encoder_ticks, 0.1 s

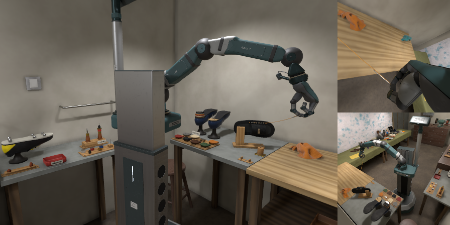R joints 86 43 61 56 -24, 104 -659 312, -26 21 -94, 39 -87 -31, 0, tips 18 39 106, 19 51 108, 7 45 63. Torso joints 666. Base. Camera -869 -701 495, 81 55 -19, 56 -83 0
3028,2536,2738,2682,1770,0,18,39,106,19,51,108,7,45,63,666,0,0,2048

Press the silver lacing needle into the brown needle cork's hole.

2993,2480,2863,2572,1736,0,18,44,104,19,46,105,7,45,63,666,0,0,2048
